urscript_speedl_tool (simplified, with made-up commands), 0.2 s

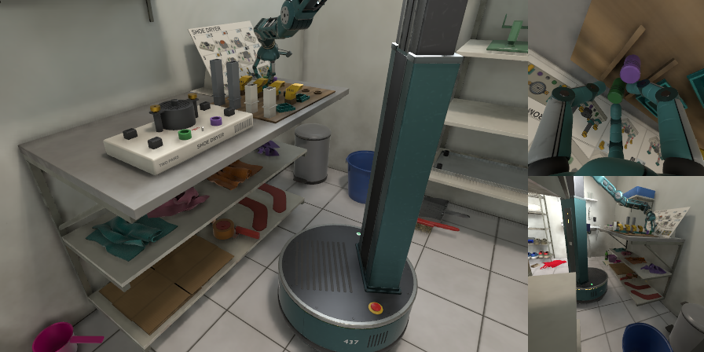R 0 353 1517, -14 97 22, -50 13 -86, 37, tips 0 -27 152, 23 13 152, -23 13 152. Base. Camera 1199, -1 50 86, 100 2 0

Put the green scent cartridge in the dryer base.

speedl(in_tool([0.000, 0.000, 0.000, 0.00, 0.00, 0.00]), a=5)
rq_move(222)
set_thumb([0.000, 0.056, 0.000])
set_index([-0.047, -0.025, 0.000])
set_middle([0.046, -0.026, -0.001])
set_base([0.000, 0.000, 0.00])
